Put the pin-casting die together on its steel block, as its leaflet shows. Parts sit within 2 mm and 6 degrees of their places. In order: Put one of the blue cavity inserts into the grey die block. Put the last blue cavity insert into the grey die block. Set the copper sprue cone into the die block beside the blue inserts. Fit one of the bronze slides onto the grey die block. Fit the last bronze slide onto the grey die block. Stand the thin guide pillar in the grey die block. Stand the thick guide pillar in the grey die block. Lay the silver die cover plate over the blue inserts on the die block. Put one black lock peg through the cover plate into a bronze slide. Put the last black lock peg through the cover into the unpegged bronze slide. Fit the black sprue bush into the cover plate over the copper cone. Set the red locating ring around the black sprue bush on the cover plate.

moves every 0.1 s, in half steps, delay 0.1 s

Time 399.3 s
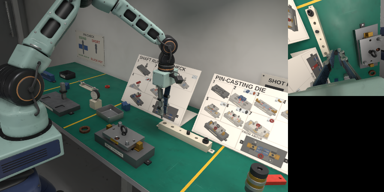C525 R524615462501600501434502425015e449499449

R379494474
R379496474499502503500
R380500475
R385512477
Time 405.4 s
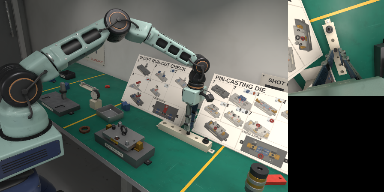C525 R558633461499600500434499425022e478529450

hold
hold
R501508502500498500504
R501518502
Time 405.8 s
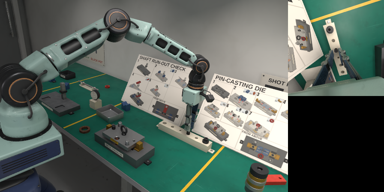C525 R558633461499600501434500425022e478528450

R501528502
R501530502
R500522500
hold
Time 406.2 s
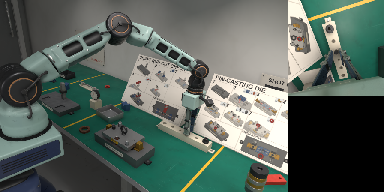C525 R558638461499600500434500425026e480531451

hold
hold
R500500500500500500481
hold
hold
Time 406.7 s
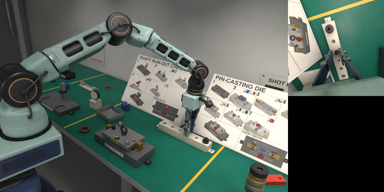C525 R558639461499600501434500425026e480532451

hold
hold
hold
R500496500
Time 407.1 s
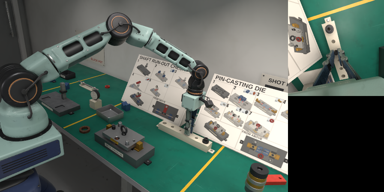C525 R558639461499600501434500425015e480532451

R500482500
R500464500
R497444499
R491430496
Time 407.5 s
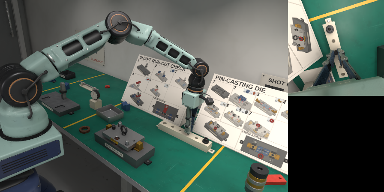C525 R558635461499600501434500425015e479529450

R464422482
R432424467
R406444456e421408495
R393470447
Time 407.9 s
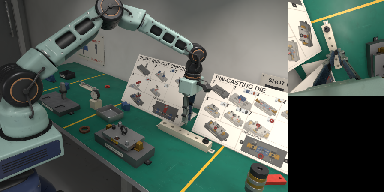C525 R551619458500600501434501425015e470515448

R388492447
R385502446
R388508447498502501500
R387514445
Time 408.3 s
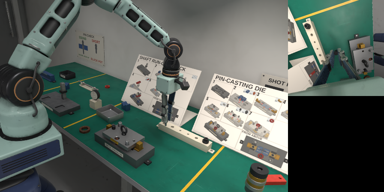C525 R527615446501600501434501425015e453497444

R391516448
R397520451
R426528464
R458532479
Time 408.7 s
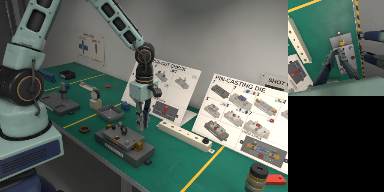C525 R503619435501600501434501425015e440487434

R483522493
hold
R499500498
hold
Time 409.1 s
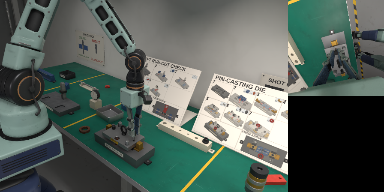C525 R497623432500600500434500425015e440486434

hold
hold
R501502502
R502506504
R502508504
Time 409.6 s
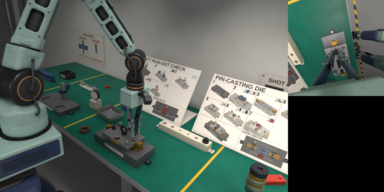C525 R497624432500600500434500425015e440486434

R501508502
R500506500
R500506500
R500504500
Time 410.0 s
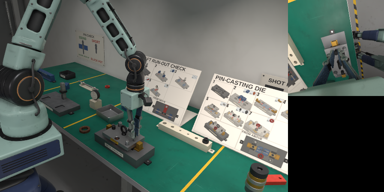C525 R498625433500600500433500425015e442487435

hold
hold
R500512500
R500522500
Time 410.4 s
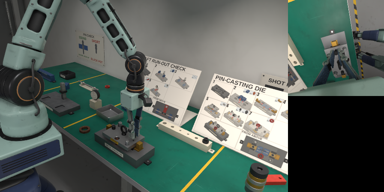C525 R498626433500600500434500425015e442487435

R500522500
R500514500
R500508500
hold
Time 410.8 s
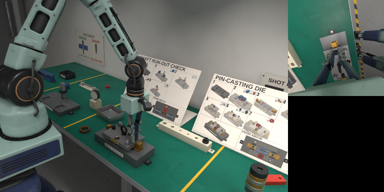C525 R498630433500600500434500425015e445489437

hold
R500502500500500500510
R500502500500500500507
hold
hold
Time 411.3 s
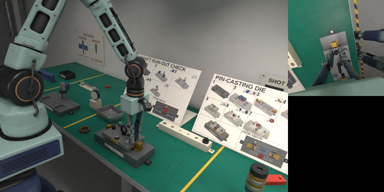C525 R498630433500600500434500425022e445489437

R500486500
R500460500
R522446504
R562450511e504508512
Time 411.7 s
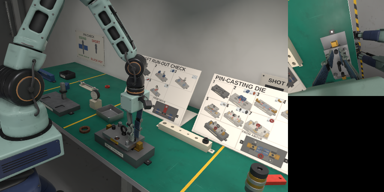C525 R498626433500600500434500425022e442488435

R597470518e538532530
R611498520
R618514521
R619518523
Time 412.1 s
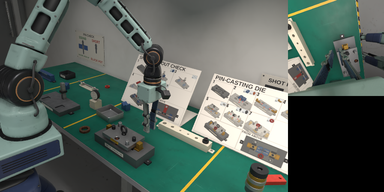C525 R516620436500600500434500425022e449493439

R619516523500500500500
R616516522
R619518523
R618518521
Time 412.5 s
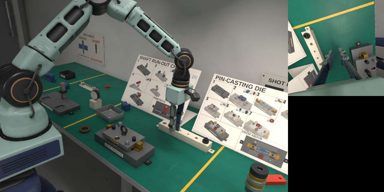C525 R541623441498600500434499425022e467508444

R618518521
R614518521
R592522519
R557530511
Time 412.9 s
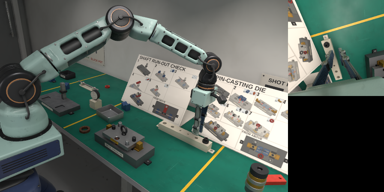C525 R566627445498600500434498425022e484528442

R530526505
R513512503
hold
hold
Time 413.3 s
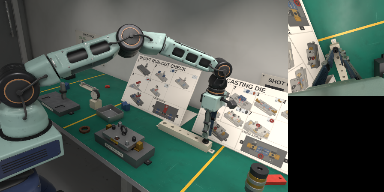C525 R574631447499600500434499425022e491539438

hold
R501508502500500500508
R501518502
R501524502
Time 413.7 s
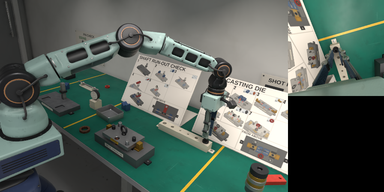C525 R574632447499600500434500425022e491539438

R500524500502498499500
R500516500
R500506500500500500500
hold
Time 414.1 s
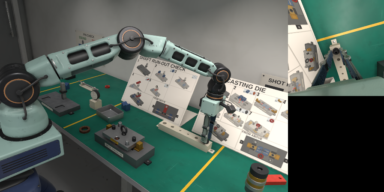C525 R574637447499600501434500425030e491541439

hold
R500500500500500500478
hold
hold
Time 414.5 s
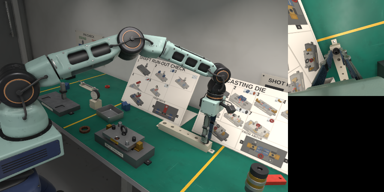C525 R575637447499600501434500425027e491541439

hold
hold
hold
R500490500
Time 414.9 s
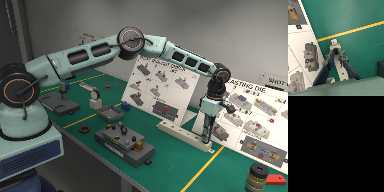C525 R575637447499600501434500425017e491541439

R500474500
R493452499500498500500
R480432496500494500500
R454424494500486500500e456420515
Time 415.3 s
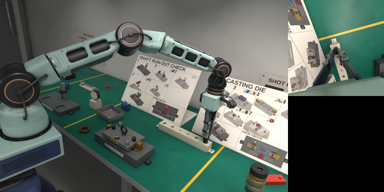C525 R574629447500600501435500424017e490538439

R424432491500476500500e431400523
R398448489498468501500
R387464485496464502500
R385474484496464502500
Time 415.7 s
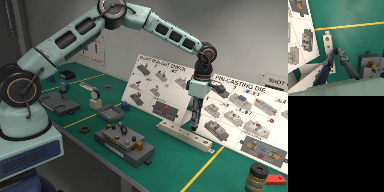C525 R556616445501600501451501413017e476517442

R383476485499464503500
R383476485499462503500
R385476486497462504500
R384476487497462504500
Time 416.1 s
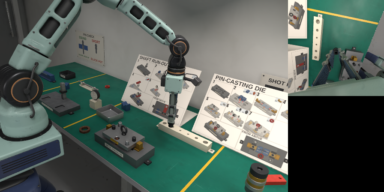C525 R531611442501600501477501403017e458497438

R385476486498464501500
R385478484498464501500
R385478484499464503500
R385486486497462504500
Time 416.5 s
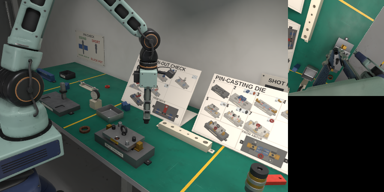C525 R505606439501600500504500400017e439483427

R388502487497464504500
R402532489499470503500
R434568493501478502500
R465582497499488503500
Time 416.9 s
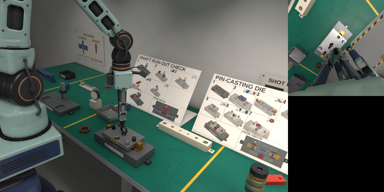C525 R483610436501600500528500404017e426477412

R488568499
R496540497
R499516498
hold
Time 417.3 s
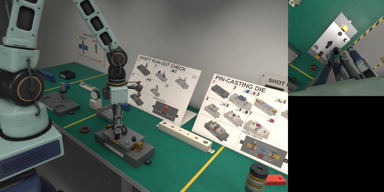C525 R480622436500600499531499405017e432480421

hold
hold
R500504500
R500508500
R500508500
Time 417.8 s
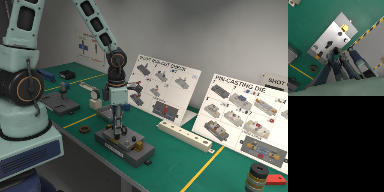C525 R480623436500600500531500405017e433480422

R500508500
R498508501
R500506500
hold
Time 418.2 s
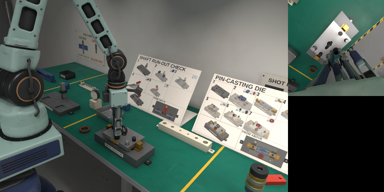C525 R480625436500600499531500405017e434481423

R500500500
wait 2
R500512500
R500520500
R500516500
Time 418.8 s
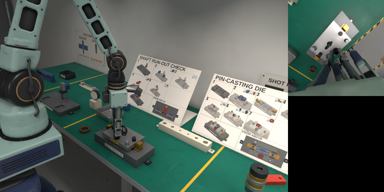C525 R480626436500600500531500405017e435482424

R500504500
hold
hold
R500504500500498500510
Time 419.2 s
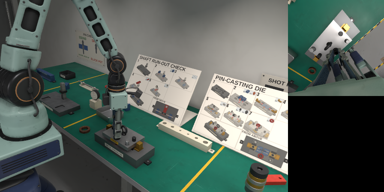C525 R480628436500600499531500405017e436482425

R500504500500498500506
hold
hold
R500492500
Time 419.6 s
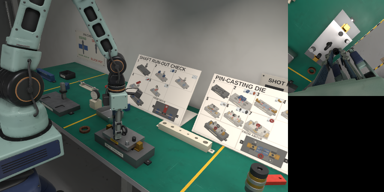C525 R480628436500600500532500405023e437482426

R500478500
R500460500
R500448500
R500448500
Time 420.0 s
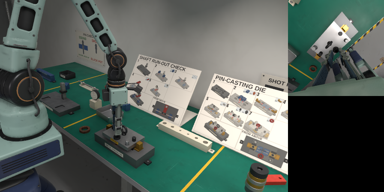C525 R480622436500600500532500405023e433480422

R500460500
R500474500
hold
hold
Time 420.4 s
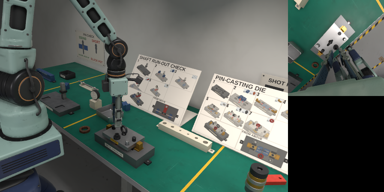C525 R480614436500600500532500405023e427478414

hold
hold
B500501500
B501505500
B502510500
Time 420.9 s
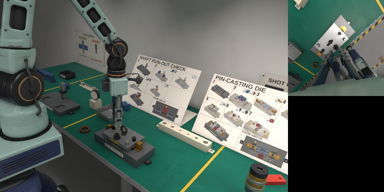C525 R480614436500600500532500405023e427478414

B503515500
B505520500
B506524500
B506527500
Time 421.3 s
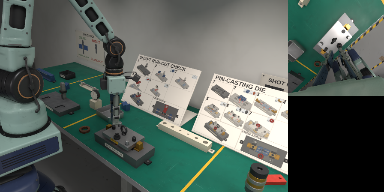C525 R477614441500600500532500405023e424478420

B506531500
B507534500
B508535500
B508535500
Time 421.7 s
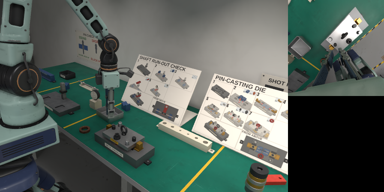C525 R470614453500600500532500405023e417478431

B508536500
B508536499
B508536499
B507533500
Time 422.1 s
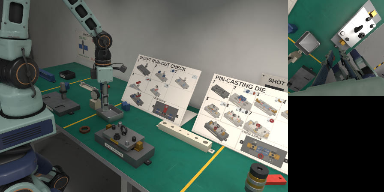C525 R463614467500600500532500405023e409478446

B507530500
B506528500
B505524500
B504520500
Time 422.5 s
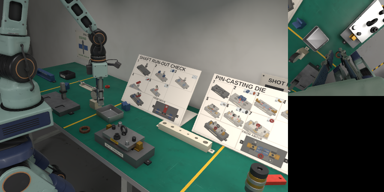C525 R456614479500600499532500405023e403478458

B504515500
B502510500
B501505500
hold
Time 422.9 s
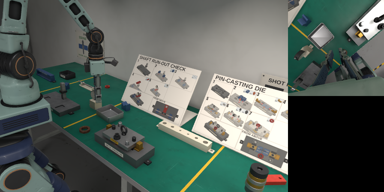C525 R452614486500600499532499405023e399478464

hold
hold
hold
R499482516500500500527
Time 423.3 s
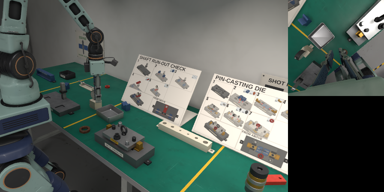C525 R452614486500600500532500405023e399478464

R497464538
R496466572500502500500
R493478602500504500500
R492492618500504500500
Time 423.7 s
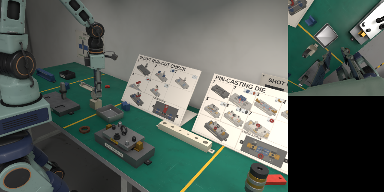C525 R452608494500600500531500405047e397477463

R491498621
R492504618502504499500
R492508618
R493510620503504501500
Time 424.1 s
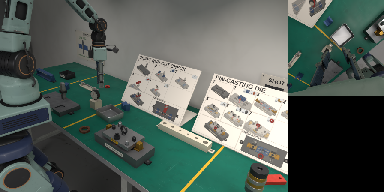C525 R450608520500600499529499404050e398481477

R493510620503504501500
R493510620
R492508618502502499500
R491508619502504499500
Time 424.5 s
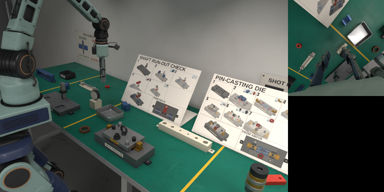C525 R448610545500600499526499404050e400488494

R492508618504504498500
R494510617504504498500e499558570
R494512617
R493520615503504501500
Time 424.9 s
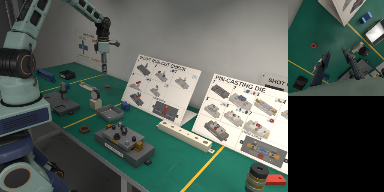C525 R446612571500600499523499403050e401500510

R492528614503504501500
R496548603
R495566592504502498500
R498588564
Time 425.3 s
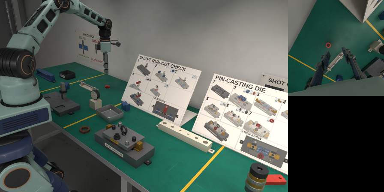C525 R445618596500600499521499402050e404519525

R500598536
R504584512
R504556503
R502528499
